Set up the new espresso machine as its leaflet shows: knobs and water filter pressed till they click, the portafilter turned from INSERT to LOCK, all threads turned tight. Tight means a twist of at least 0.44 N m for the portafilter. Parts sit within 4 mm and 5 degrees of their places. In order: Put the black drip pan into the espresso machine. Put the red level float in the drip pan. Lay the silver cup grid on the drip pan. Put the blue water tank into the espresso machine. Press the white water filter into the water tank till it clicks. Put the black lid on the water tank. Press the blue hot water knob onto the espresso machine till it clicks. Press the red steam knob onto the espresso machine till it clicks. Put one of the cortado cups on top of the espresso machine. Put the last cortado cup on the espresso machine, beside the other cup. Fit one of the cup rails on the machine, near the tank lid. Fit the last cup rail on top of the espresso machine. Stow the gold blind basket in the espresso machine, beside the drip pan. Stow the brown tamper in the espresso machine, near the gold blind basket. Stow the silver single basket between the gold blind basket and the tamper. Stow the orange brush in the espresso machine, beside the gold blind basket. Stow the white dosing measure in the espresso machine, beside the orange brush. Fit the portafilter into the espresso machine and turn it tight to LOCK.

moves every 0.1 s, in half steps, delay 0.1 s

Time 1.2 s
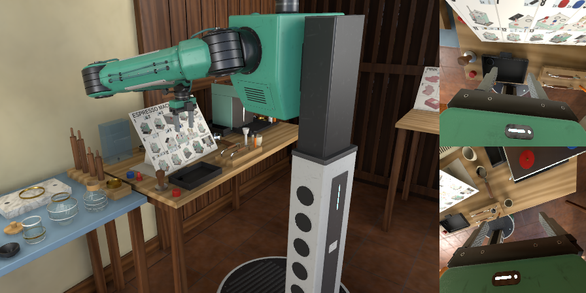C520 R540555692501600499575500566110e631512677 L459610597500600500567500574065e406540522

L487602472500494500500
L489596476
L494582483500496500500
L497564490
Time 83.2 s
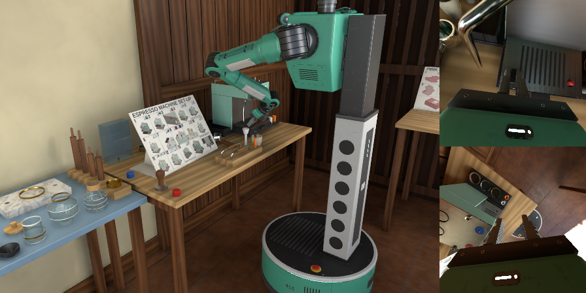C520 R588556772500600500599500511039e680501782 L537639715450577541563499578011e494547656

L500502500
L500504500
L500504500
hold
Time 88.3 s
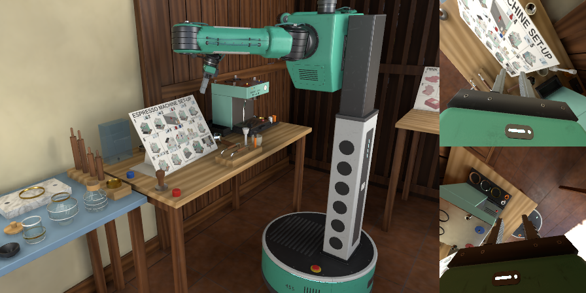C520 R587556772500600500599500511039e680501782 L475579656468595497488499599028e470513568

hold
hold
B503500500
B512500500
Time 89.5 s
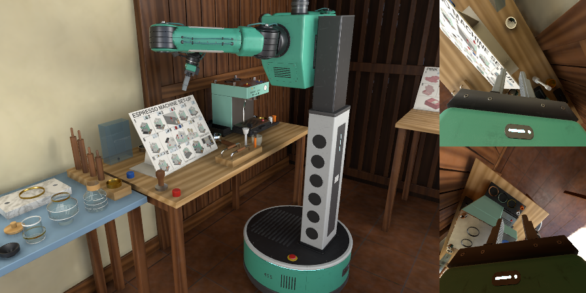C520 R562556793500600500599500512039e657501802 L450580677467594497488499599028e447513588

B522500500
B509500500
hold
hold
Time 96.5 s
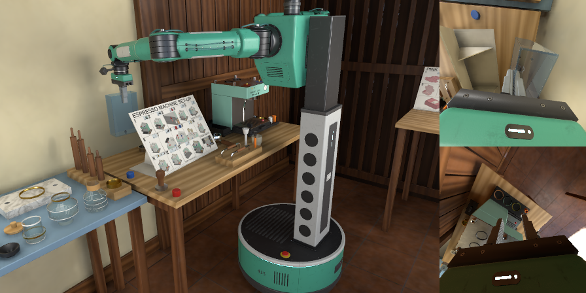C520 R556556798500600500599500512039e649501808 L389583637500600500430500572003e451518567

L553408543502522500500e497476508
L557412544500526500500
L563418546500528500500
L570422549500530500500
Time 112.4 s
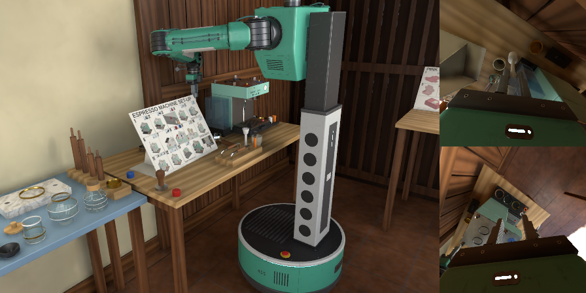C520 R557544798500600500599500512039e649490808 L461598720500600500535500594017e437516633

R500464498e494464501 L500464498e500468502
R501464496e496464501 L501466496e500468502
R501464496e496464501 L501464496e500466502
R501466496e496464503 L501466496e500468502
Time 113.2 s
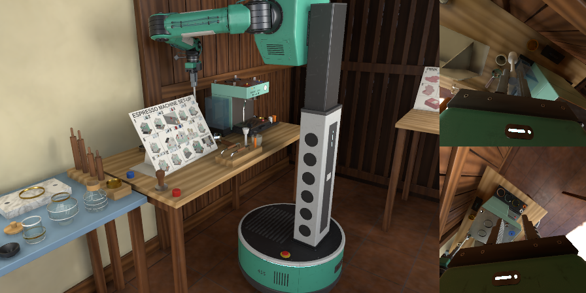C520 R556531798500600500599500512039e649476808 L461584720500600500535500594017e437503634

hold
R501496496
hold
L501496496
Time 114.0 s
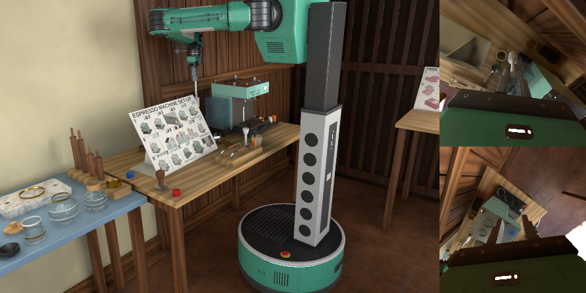C520 R556530798500600500599500512039e649475808 L464574719500600501524499597017e437499631

L571418495500442500500
L583446511500434500500e507472543
L588474519500430500500e512482562
L587490525500432500500
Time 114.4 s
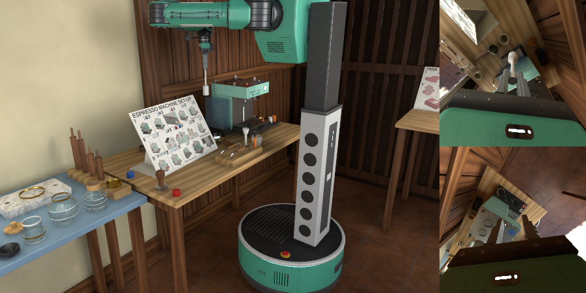C520 R556530798500600500599500512039e649475808 L479559719499600500481500598017e437491635

L568506519500444500500
L541514511502458500500
L518518500502476498500
hold
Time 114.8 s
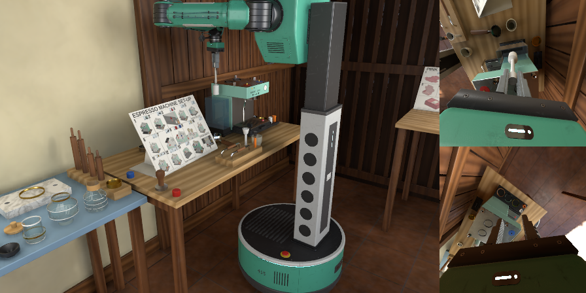C520 R556530798500600500599500512039e649475808 L491561724499600500446500584017e440492647

hold
hold
hold
hold
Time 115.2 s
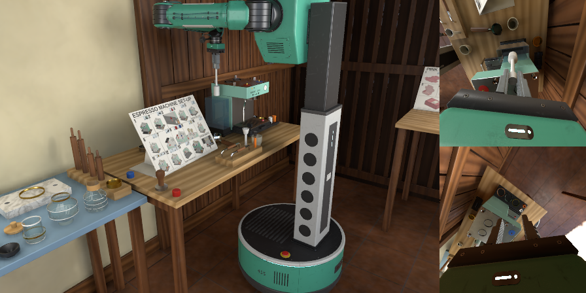C520 R556530798500600500599500512039e649476808 L491561723500600500445500584017e440492647

L500514500
L500532502498500500500
L500552502
L500562500
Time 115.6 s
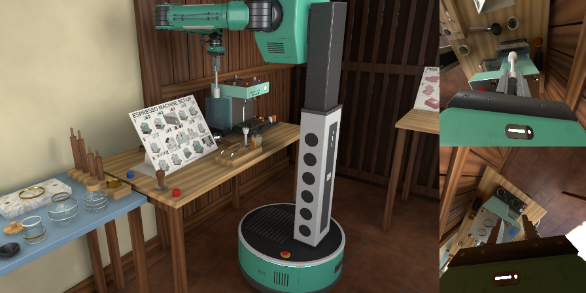C520 R556530798500600500599500512039e649475808 L491568724500600499446501584017e441496648

L500572498
L501576496
L501580496
L499578496e507540507
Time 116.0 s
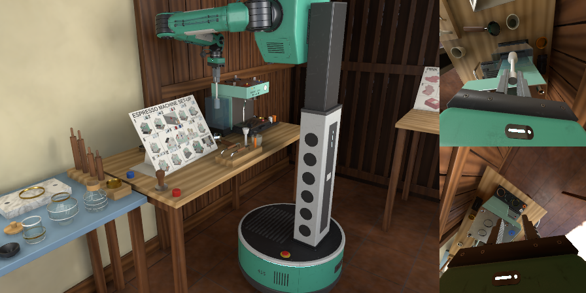C520 R556530798500600500599500512039e649475808 L491582724500600499446501584017e441503649

L501576496e509538509
L500572498
L500560498
L499544496
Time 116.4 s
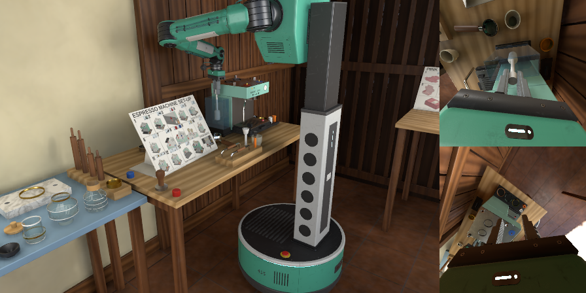C520 R556530798500600500599500512039e649475808 L491599724500600499446501584017e443513651

L501522496
hold
hold
hold
hold
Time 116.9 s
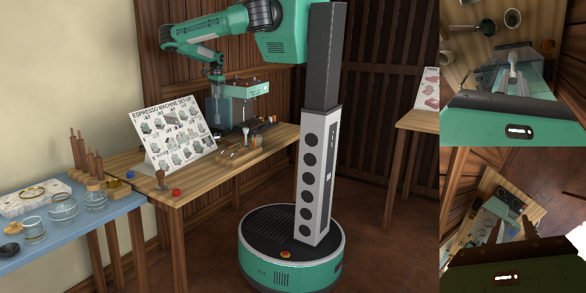C520 R556530798500600500599500512039e649475808 L491602724500600499446501584017e444515651

hold
L499502496
L499508494502498500500
L499510494
L499510496
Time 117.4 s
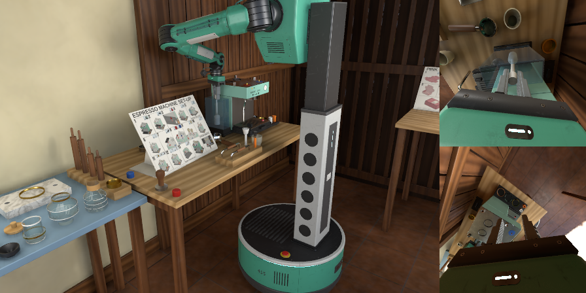C520 R556530798500600500599500512039e649475808 L491604724500600499445500583017e444516650

L498510498
L500510498
L500510498
L500510498
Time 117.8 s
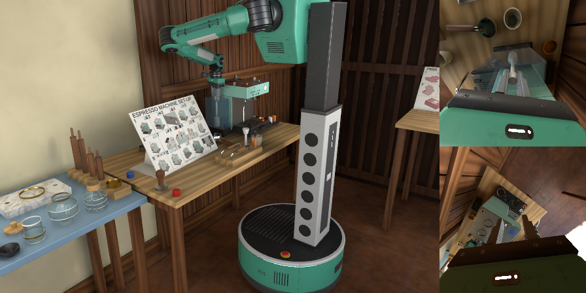C520 R556530798500600500599500512039e649475808 L491606724500600499445500583017e444517650

L500510498
L501508496
L501508496
L501510496
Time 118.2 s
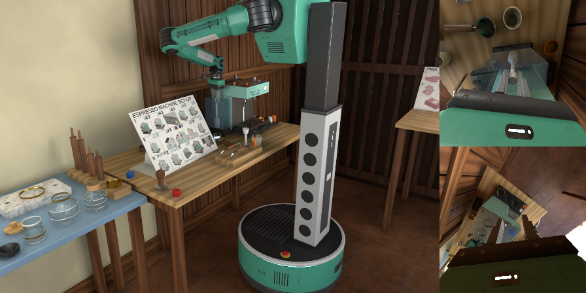C520 R556530798500600500599500512039e649475808 L491609723500600500445500583017e444519650

L502510498
L502510498
L500510498
L499510496
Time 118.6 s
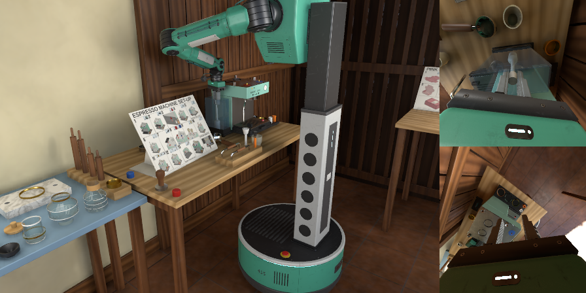C520 R556530798500600500599500512039e649475808 L491611724500600499445500583017e445520651

L498510498
L498512498
L500516498
L501520496
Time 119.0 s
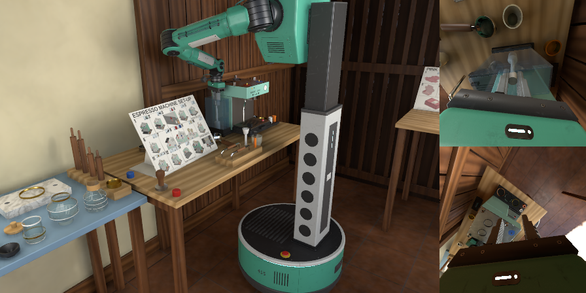C520 R557530798500600500599500512039e649475808 L491612724500600499445501583017e445521651

L499524496
L498500498
hold
hold
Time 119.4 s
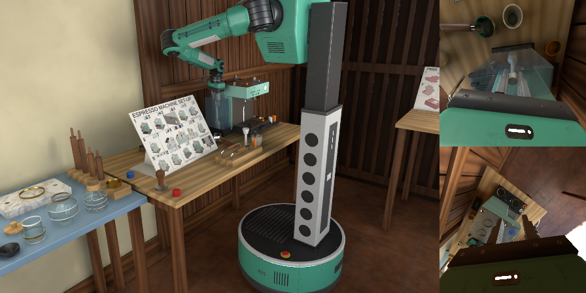C520 R556530798500600500599500512039e649475808 L491612724500600499445501583017e445521651

hold
hold
hold
L500494500
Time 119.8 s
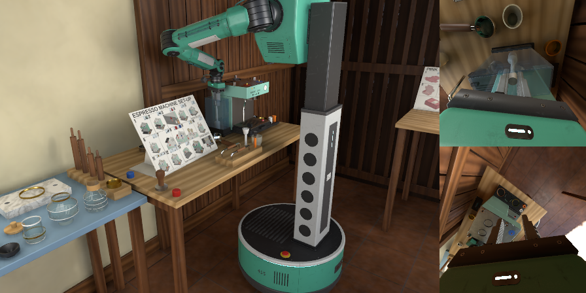C520 R556530798500600500599500512039e649475808 L491612724500600499445501583017e445521651

L500492500
L500492498
hold
hold
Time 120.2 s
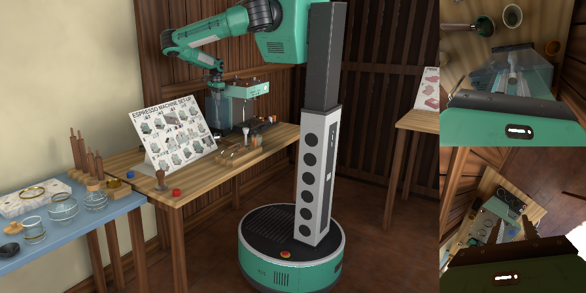C520 R556530798500600500599500512039e649475808 L491612724500600499445501583017e445521651

hold
L500496498500500500513
hold
hold
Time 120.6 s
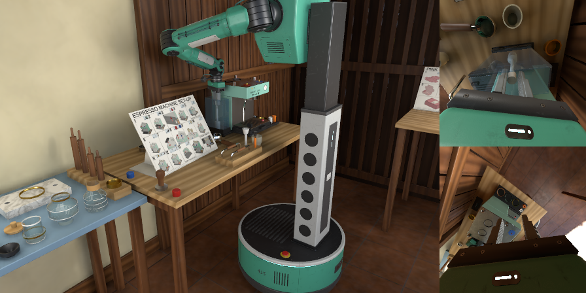C520 R556530798500600500599500512039e649475808 L491612724500600499445501583030e445521651

hold
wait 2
L500498498
L500490498
L500478498
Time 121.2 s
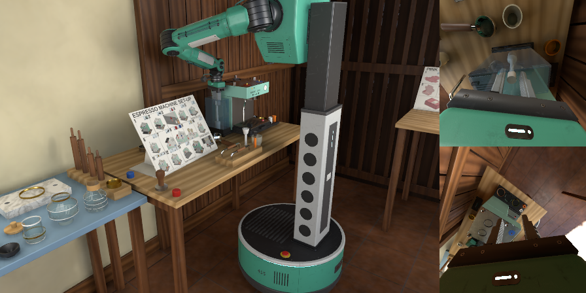C520 R556530798500600500599500512039e649475808 L491611724500600499445501583030e445521651

L501466496
L501458496
L502450496
L500450498
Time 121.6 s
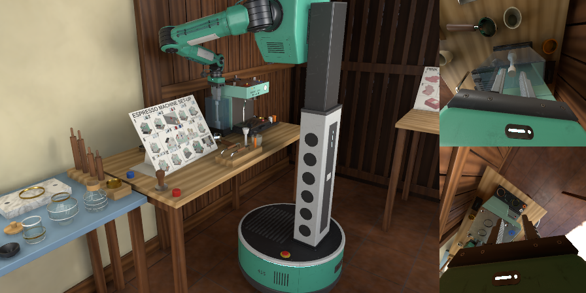C520 R556530798500600500599500512039e649475808 L491603724500600499445500583030e444516650

L501466496
hold
hold
hold
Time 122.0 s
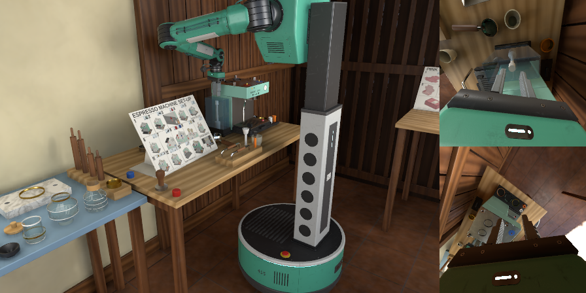C520 R556530798500600500599500512039e649475808 L491598724500600499445501583030e443514650

L500462498500500500512
L500426498
L502408496
L502410496
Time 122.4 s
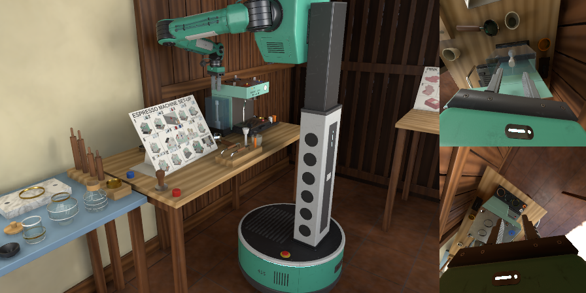C520 R556530798500600500599500512039e649475808 L491589724500600499445501583042e442510649

L501410496e494448497
L501414496e498448502
L501428496
L502442496
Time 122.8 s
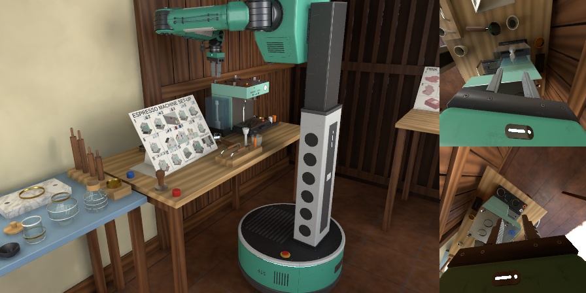C520 R556530798500600500599500512039e649475808 L491571724500600499445500583042e441499648

L500464498
L500486498
hold
hold
B499502497
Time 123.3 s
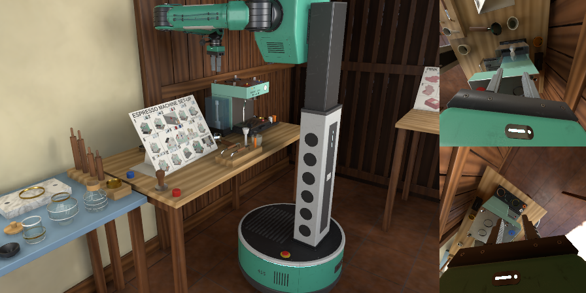C520 R556530798500600500599500512039e649475808 L491565724500600499445501583042e440495647

B497508488
B495516474
B493524460
B490532448
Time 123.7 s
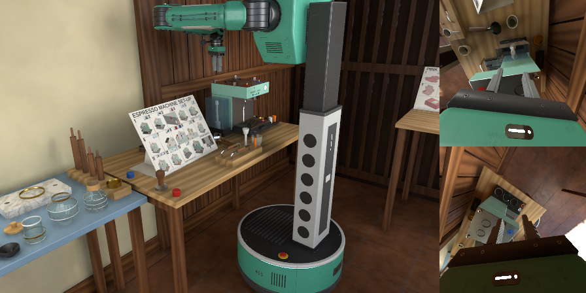C520 R564530795500600499600500505039e657475798 L494565725500600499451501587042e438495652

B488539439
B487544431
B487547425
B487549422
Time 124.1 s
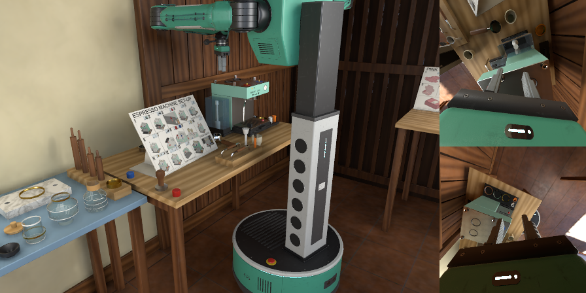C520 R581530782500600500599500488039e671475775 L500565725500600499466501594042e433495660

B487548422
B487547424
B488543430
B489538439
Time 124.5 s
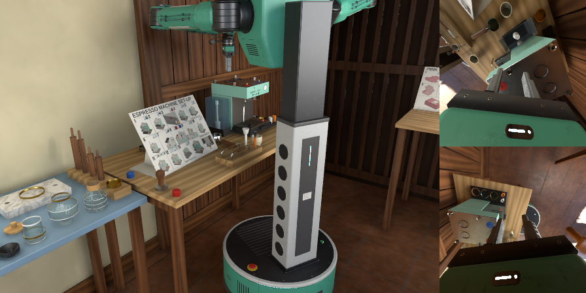C520 R601530760500600500593500464039e688475726 L509565724500600499490501599042e429495680

B490532449
B492525461
B495516474
B498507488
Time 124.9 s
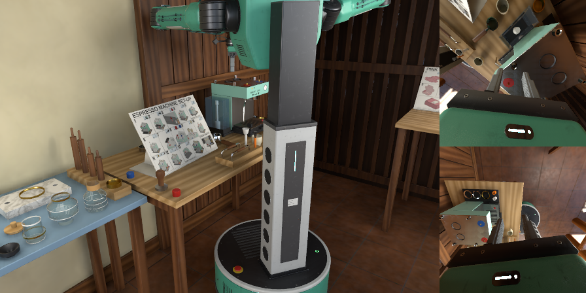C520 R609530747500600500589500454039e691475706 L513565723500600499501501600042e428495688

hold
hold
hold
hold
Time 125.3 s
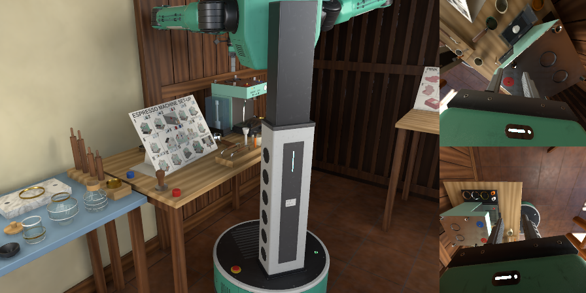C520 R610530747500600499588500453039e692475702 L514565724500600499502501600042e429495690

hold
hold
hold
hold
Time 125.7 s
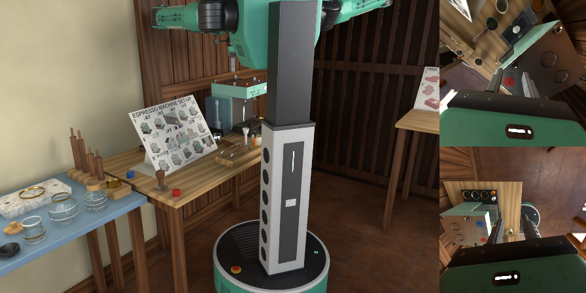C520 R610530747500600500588500453039e692475702 L514565723500600499502501600042e428495689

hold
hold
L501494542500498498500
L499490589501494496500
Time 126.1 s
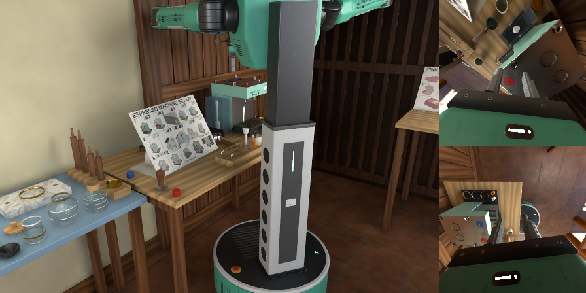C520 R610530747500600499588500453039e692475702 L514565724500600499502501600042e428495689

L481488604501486492500
L454492589502478486500
L423496551503468480500
L399498513505462476500
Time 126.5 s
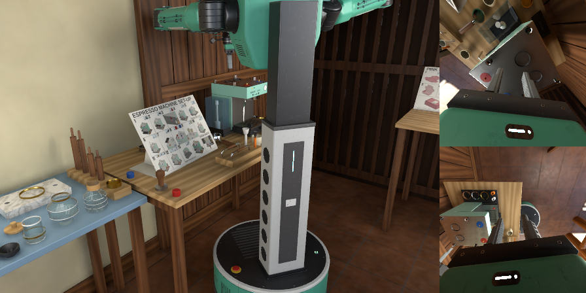C520 R610530747500600499588500453039e692475702 L508564744507600500490501599042e430496690

L392502480507460477500
L396504464509462479500e410514398
L401510457509462479500e416514388
L404516459509464481500e426516386
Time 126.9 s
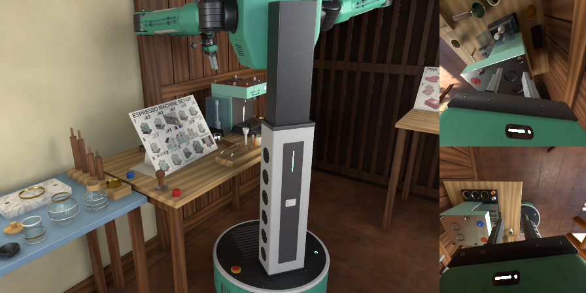C520 R609530746500600500588500453039e692475702 L486564740522597509463500593042e411500672

L404532465510462481500
L408546478512462481500
L426572495512464481500
L448586513512470485500
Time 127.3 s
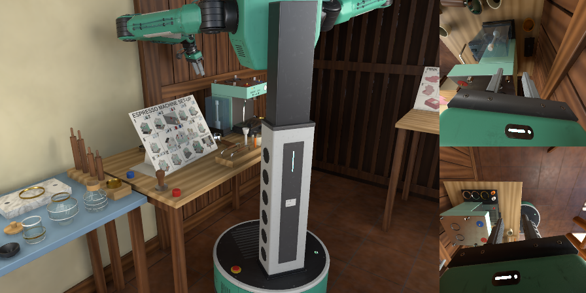C520 R610530746500600500588500453039e692476702 L465575734531591526436500577042e397507644

L476598531509478491500
L498600544507484495500e520546531
L517600553504490497500e532548552
L527596554504492497500e539552559
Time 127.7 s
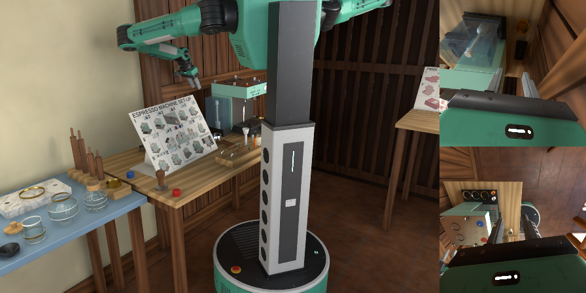C520 R609530747500600500588500453039e692475702 L462593741532589534427500569042e399514645

L531594554e546556562
L531592554502496500500e552556563
L533594555502496500500e559558562
L533592555504496499500e563560559
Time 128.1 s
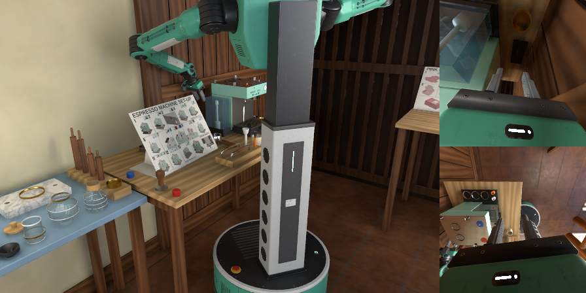C520 R610530747500600500588500453039e692475702 L468614753532588536425501566042e407525657

L532588550504496499500
L530582546
L526564536
L521546525
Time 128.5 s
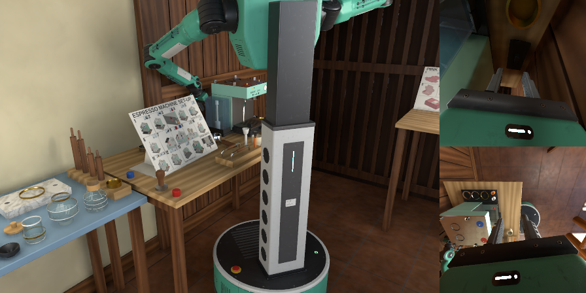C520 R610530747500600500588500453039e692475702 L474632763532587538423500564042e420537667

L513524512
hold
hold
hold
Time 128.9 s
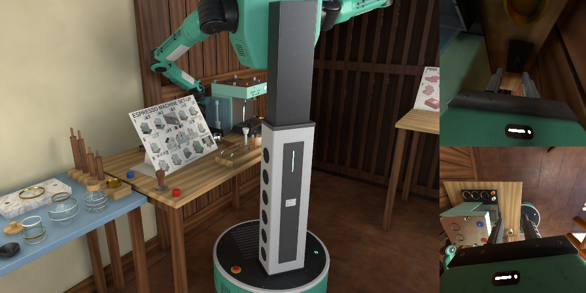C520 R610530747500600500588500453039e692475702 L476637765532587538423500564042e426541671

hold
L503516506500498500500
L508534513
L514544516
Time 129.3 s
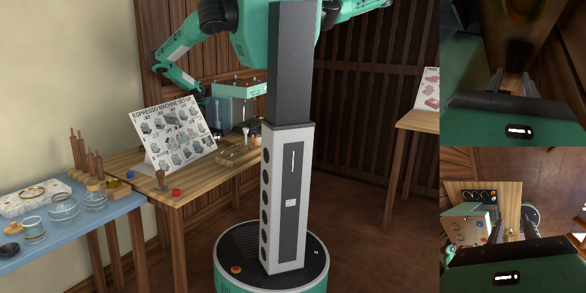C520 R610530746500600500588500453039e692475702 L477639766532587538423500564042e427542671

L514540518
L512532514
L511526509
L507518507
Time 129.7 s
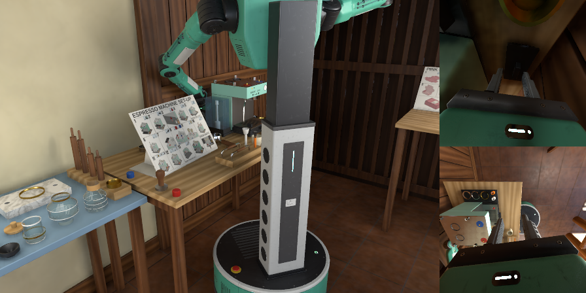C520 R610530747500600499588500453039e692475702 L480648770532587538423500564042e437549675

L505516505
L502508502
hold
hold
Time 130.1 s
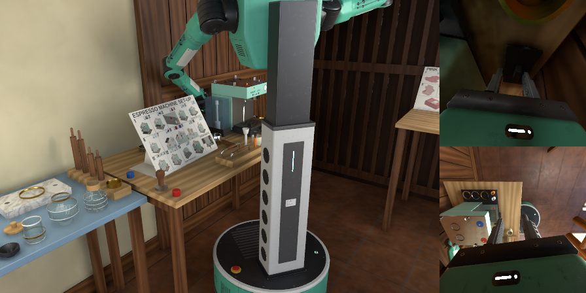C520 R610530747500600499588500453039e692475702 L481651771532587538423500564042e440551676

hold
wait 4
L500496498500500498460
L500496498500500498460
L498498498500500500461
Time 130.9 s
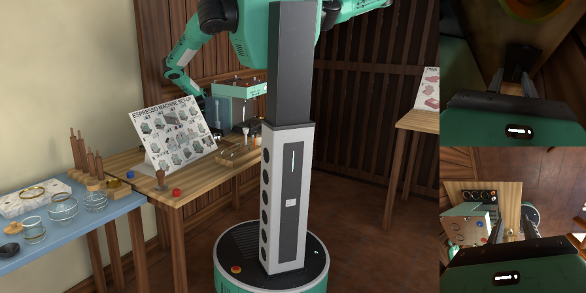C520 R610530747500600499588500453039e692475702 L481650771532587538423500564027e440551676

hold
hold
hold
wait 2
L501474496
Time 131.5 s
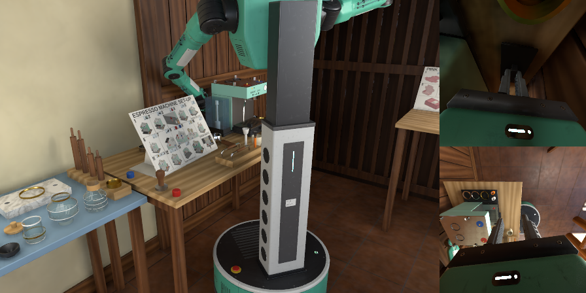C520 R610530747500600499588500453039e692475702 L481650772532587538423500564011e440551676

L501446496
L498416498
L499400496
L501388496
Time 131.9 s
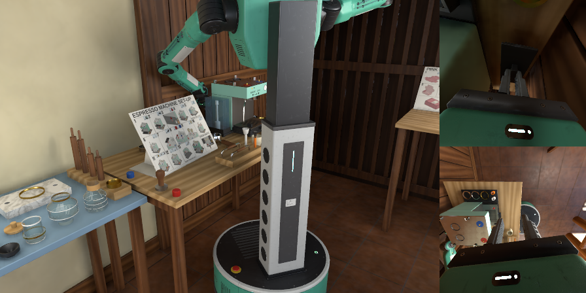C520 R610530747500600499588500453039e692475702 L480638772532587539423500564011e433545676

L501384496
L501380496e460436501
L501382496e464436499
L502382496e470438500
